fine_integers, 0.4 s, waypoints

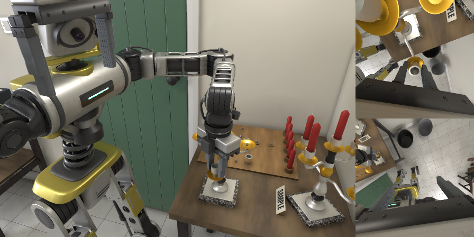R 286 -187 533, 0 0 -100, 0 -100 0, 110. L 409 81 183, 0 0 -100, 90 -44 0, 34. Base. Camera 571 -433 648, -41 77 -50, 89 45 -3
28558,-18728,53261,-31397,19,-1,11000,40948,8123,18313,26694,16563,-28,3375,0,0,0

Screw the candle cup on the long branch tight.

28556,-18715,53256,-31398,18,0,11000,40965,8098,18313,24787,19295,-25,3375,-9,0,1
